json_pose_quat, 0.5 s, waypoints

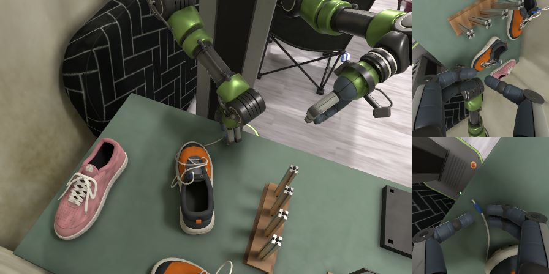R 264 53 7, 0 0 -100, 82 58 0, 19, tips 0 -19 129, 12 18 131, -12 18 131. L 396 225 313, 22 -44 -87, 72 -53 45, 12, tips 0 15 130, 12 -14 131, -12 -14 131. Base. Camera 810 71 790, -55 -8 -83, -22 98 4
{"right": {"position": [0.264, 0.053, 0.007], "rotation": [0.001, -0.460, -0.888, 0.001], "gripper": 0.019, "thumb": [0.000, -0.019, 0.129], "index": [0.012, 0.018, 0.131], "middle": [-0.012, 0.018, 0.131]}, "left": {"position": [0.396, 0.225, 0.313], "rotation": [0.255, 0.874, 0.414, 0.002], "gripper": 0.012, "thumb": [0.000, 0.015, 0.130], "index": [0.012, -0.014, 0.131], "middle": [-0.012, -0.014, 0.131]}, "base": [0.000, 0.000, 0.000]}

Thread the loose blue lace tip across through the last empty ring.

{"right": {"position": [0.264, 0.052, 0.000], "rotation": [0.000, -0.464, -0.886, 0.000], "gripper": 0.015, "thumb": [0.000, -0.015, 0.130], "index": [0.012, 0.013, 0.131], "middle": [-0.012, 0.013, 0.131]}, "left": {"position": [0.396, 0.225, 0.314], "thumb": [0.000, 0.015, 0.129]}}
